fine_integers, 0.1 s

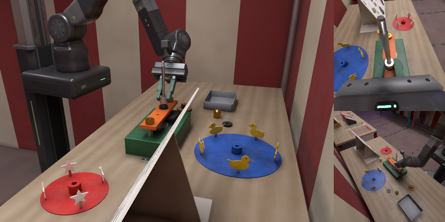R 586 -158 134, 11 -74 -67, -99 -15 0, 23. Base. Camera 959 -911 426, -40 83 -38, 90 43 -1
58552,-15766,13440,18730,-16064,8361,2250,0,0,0

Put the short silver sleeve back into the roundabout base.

58520,-15809,12316,18754,-16073,8359,0,-3,4,0
